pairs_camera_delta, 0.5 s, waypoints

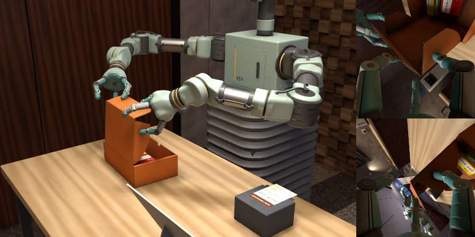R -231 -59 1433, -1 75 -67, 86 35 37, 84, tips 0 -49 147, 44 25 147, -43 24 146. L -128 -4 1277, -79 32 51, 43 90 9, 79, tips 0 49 146, 40 -24 146, -40 -23 146. Base. Camera 657, -1 -94 -34

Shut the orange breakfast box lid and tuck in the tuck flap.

R: position x=+30 y=+10 z=+18 rotation rx=+1.1 ry=-14.2 rz=+9.0 grip=-40 thumb thumb_x=+0 thumb_y=+9 thumb_z=+0 index index_x=-8 index_y=-4 index_z=+0 middle middle_x=+7 middle_y=-3 middle_z=+1 | L: position x=+25 y=+7 z=+25 rotation rx=-12.5 ry=+8.4 rz=+8.0 grip=-48 thumb thumb_x=+0 thumb_y=-19 thumb_z=-2 index index_x=-19 index_y=+12 index_z=-4 middle middle_x=+19 middle_y=+11 middle_z=-3 | base forward=+0 left=+0 turn_left=+0.0
